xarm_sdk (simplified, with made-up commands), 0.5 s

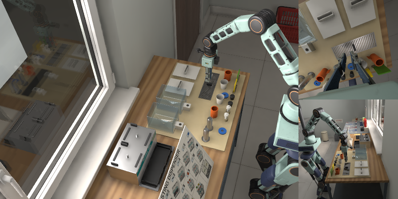R 512 -237 113, 0 0 -100, -9 -100 0, 18. Base. Camera 202 1181 1583, 30 -59 -75, -93 -36 -8
arm.set_servo_cartesian([511.5, -237.4, 113.2, -179.8, 0.2, -4.9])
arm.set_gripper_position(111)
base.move(0.0, 0.0, 0.0)

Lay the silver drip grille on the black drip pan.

arm.set_servo_cartesian([507.8, -269.3, 74.8, -180.1, 0.0, -0.2])
